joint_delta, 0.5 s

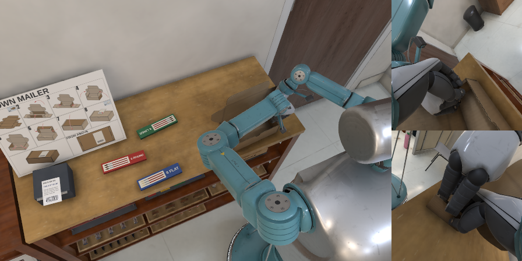R joints 50 21 -47 74 75 -76 -63, 494 -86 835, 1 0 -100, -6 100 0, 3, tips 16 34 122, 21 52 125, 5 52 126. L joints 69 9 -84 90 54 -60 -6, 444 -84 878, 19 14 -97, -14 98 12, 11, tips 15 -33 124, 21 -54 123, 4 -62 126. Torso joints 326. Base. Camera -40 516 1964, 45 -23 -87, -40 -91 3

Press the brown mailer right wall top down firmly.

R498501499501500499501497t503533484i497475486m500483490 L517526511541516465508561t500524500i502440495m500477499 B500500500
